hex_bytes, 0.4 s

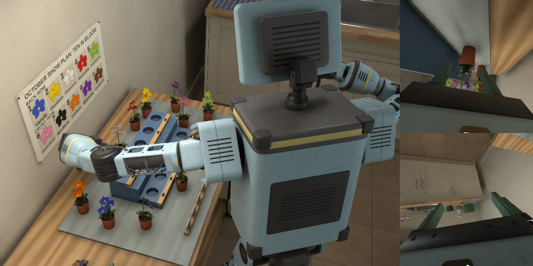R 468 983 1489, -12 64 76, -99 0 -16, 110. L -346 1211 1251, 55 64 54, -70 0 71, 65. Base. Camera 2124, 1 66 75, 100 -2 0

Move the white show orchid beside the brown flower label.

8008008008008008000007E0830A3C7DE80D7E7679800800800
